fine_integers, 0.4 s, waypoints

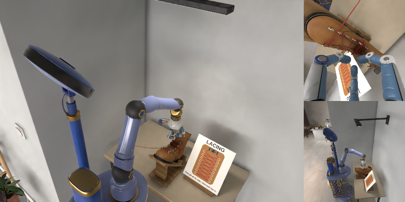R 491 -32 1093, 2 0 -100, 100 1 2, 20, tips 0 -18 132, 15 9 133, -16 9 132. Base. Camera -517 -618 2174, 65 50 -57, 62 -79 2
49131,-3196,109303,21993,22285,219,1950,0,-1791,13239,1522,886,13274,-1554,854,13227,0,0,0

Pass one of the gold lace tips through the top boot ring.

49388,-284,108520,25947,13297,-33,1950,0,-1813,13333,1566,914,13193,-1551,848,13233,-16,-12,0
